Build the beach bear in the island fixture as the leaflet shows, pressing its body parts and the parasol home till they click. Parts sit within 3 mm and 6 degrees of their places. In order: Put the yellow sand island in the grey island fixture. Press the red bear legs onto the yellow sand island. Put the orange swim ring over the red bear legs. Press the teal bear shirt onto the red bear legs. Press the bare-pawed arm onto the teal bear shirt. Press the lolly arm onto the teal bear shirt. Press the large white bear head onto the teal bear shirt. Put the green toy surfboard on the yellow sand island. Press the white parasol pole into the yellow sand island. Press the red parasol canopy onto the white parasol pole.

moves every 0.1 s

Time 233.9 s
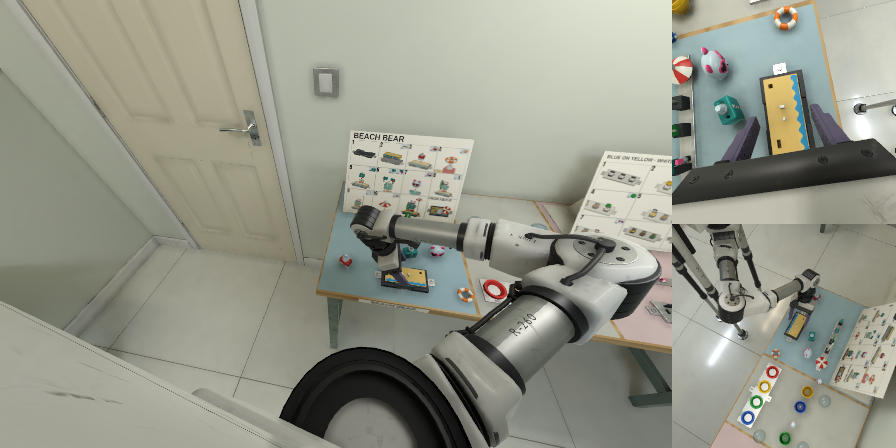C547 R549645339556583496491501400071e584566288 E519547

R485482506500482500500
R487488505500480500500
R489492505499480500500
R490494505500480500497
R490495505500480501500
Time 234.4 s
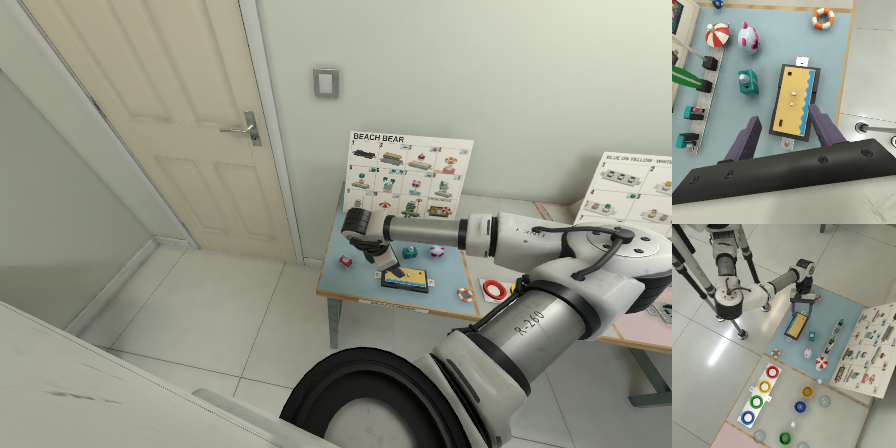C547 R543640342555583513522501402067e583560288 E519547

R490496504500480501500
R490497504500480500500
R490498504500480500497
R490499505500480501500
R490499505500480501500
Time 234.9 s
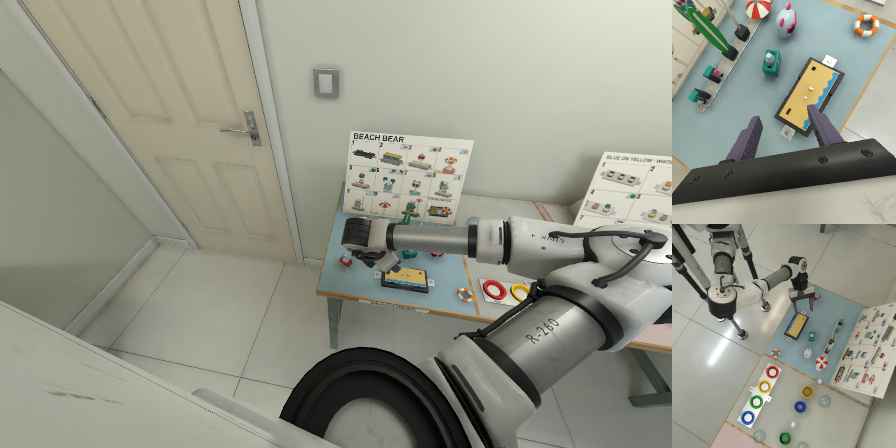C547 R537638344545583532557501418064e584557284 E519547

R491499504500480500500
R490499503500480500497
R490500503500481501500
R490500503500481501500e504494486
R490500503500480501500e502492486
